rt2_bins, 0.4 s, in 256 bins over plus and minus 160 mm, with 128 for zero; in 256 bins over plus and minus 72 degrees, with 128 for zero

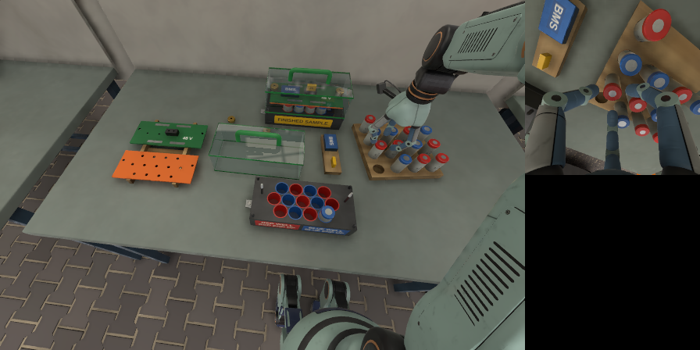R 482 -89 948, 0 0 -100, 15 -99 0, 46, tips 0 -31 147, 27 15 147, -27 15 146. Base. Camera 45 218 1417, 50 6 -86, 12 -99 0

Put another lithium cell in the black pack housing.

0 127 128 115 128 128 128 197 128 134 129 122 124 128 133 126 128 128 128 128
